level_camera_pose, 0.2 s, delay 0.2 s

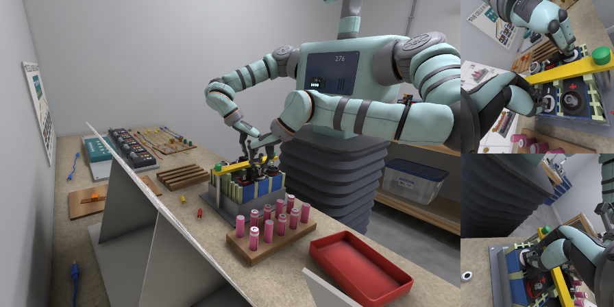R 69 255 700, 0 100 0, 96 0 -27, 1, tips 12 29 104, 13 50 105, 5 37 55. L 87 255 582, 2 100 -1, 96 -2 -28, 1, tips 13 -30 104, 13 -50 105, 5 -37 56. Base. Camera 378, 1 34 94, 100 -2 0
R517564425500600500596500473001t500500500i500500500m500500500 L522564396502600499596498472001t500500500i500500500m500500500 B500500500

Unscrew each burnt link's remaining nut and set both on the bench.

R518563425500600500600500499001t500499500i500501500 L521564395500600499600500498002t500501500i500498500m500500499
